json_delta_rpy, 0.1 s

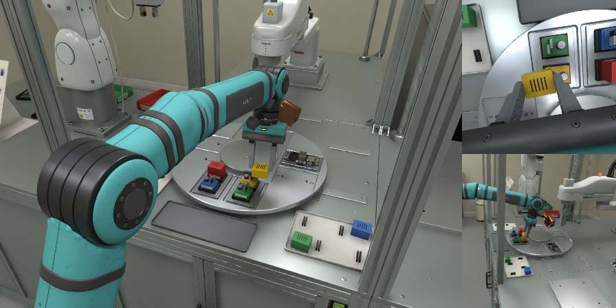R 728 -388 114, -25 7 -97, 27 96 0, 43. Base. Camera -47 -308 647, 84 0 -54, 0 -100 0

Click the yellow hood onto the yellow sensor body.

{"arm": {"position": {"x": 1.6, "y": 1.1, "z": 1.0}, "rotation": {"roll": 0.0, "pitch": -0.4, "yaw": -0.4}, "grip": 0.29}}
